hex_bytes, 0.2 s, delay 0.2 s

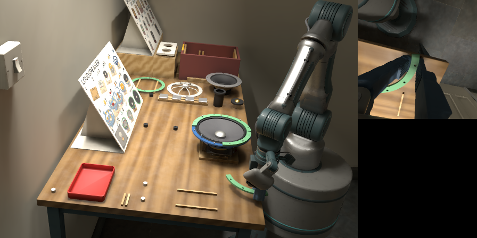R 299 731 874, 2 100 0, -12 1 -99, 16. Base. Camera 762, 4 49 87, 100 -8 0

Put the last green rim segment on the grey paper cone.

800800800800800800DDA800800800
